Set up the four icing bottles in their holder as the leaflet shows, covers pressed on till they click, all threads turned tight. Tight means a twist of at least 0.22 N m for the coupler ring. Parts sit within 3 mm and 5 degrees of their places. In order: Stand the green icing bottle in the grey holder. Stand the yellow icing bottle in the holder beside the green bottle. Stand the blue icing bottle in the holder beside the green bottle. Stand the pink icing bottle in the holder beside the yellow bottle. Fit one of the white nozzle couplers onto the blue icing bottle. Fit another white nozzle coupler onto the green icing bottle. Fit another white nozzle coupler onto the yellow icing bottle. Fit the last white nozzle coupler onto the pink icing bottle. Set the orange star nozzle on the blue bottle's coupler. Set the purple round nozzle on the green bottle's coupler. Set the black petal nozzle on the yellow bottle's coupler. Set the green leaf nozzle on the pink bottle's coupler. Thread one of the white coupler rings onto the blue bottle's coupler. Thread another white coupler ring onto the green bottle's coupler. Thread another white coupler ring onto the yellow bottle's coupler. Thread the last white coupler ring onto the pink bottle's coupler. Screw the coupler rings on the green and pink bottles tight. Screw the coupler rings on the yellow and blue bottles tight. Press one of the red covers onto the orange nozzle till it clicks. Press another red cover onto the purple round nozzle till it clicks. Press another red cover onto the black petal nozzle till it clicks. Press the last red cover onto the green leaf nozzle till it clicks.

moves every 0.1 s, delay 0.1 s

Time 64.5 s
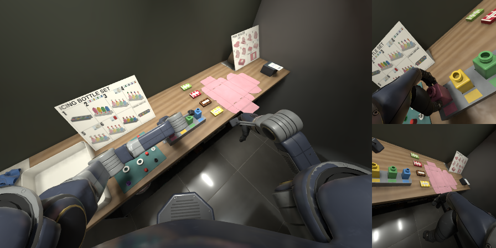C554 R559616329500600499514501599068t515505625i524588625m506589625r490541566l479539560e604606257 L474651354498600500563501422035t515480624i524430625m506430625r490457556l478458551e426612291

L499505498
L499503498
L499500499
hold
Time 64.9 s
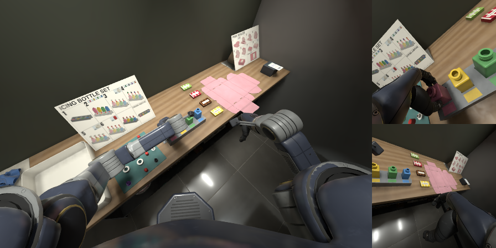C554 R559616329500600499514501599068t515505625i524588625m506589625r490541566l479539560e604606257 L474653354498600500563501422035t515480624i524430625m506430625r490457556l478458551e426612290

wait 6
Lt500489498i500505499m500505498
Lt500497500i500502500m500502500
L499498499t500501500i500499500m500499500
L500497499t500502500i500498500m500498500
L500496499t500503500i500496500m500497500
L499494499t500504500i500495500m500495500
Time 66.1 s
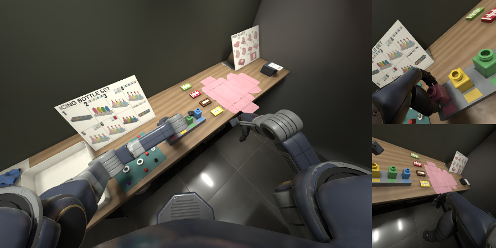C554 R559616329500600499514501599068t515505625i524588625m506589625r490541566l479539560e604606257 L474652354498600500563501422040t515483625i524428626m506428625r490457556l478458551e426612291

L499489499t500511500i500487500m500487500r500501502l500501504e498494506
L499482499t500511500i500486500m500486500r500502506l500501503
L499472498r500501504l501502506
L500464499m500495500r500503504l501501504
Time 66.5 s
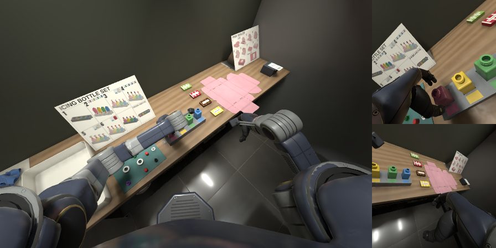C554 R559616329500600499514501599068t515505625i524588625m506589625r490541566l479539560e604606257 L474646354498600500563501422064t515493625i524414626m506415625r490459560l478459554e425610292

L500462499500500499500t500501500r500502504l500500503
L499465499500500498500l500500502e499487513
L499473499
L499481499r500499501
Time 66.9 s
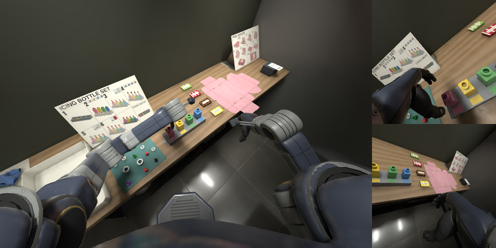C554 R559616329500600499514501599068t515505625i524588625m506589625r490541566l479539560e604606257 L474629354500600500563500422068t515495625i524412626m506412625r490461564l478460559e425605299

L499490498r500499501l500500501
L499496499r500499501
hold
Lr500500501
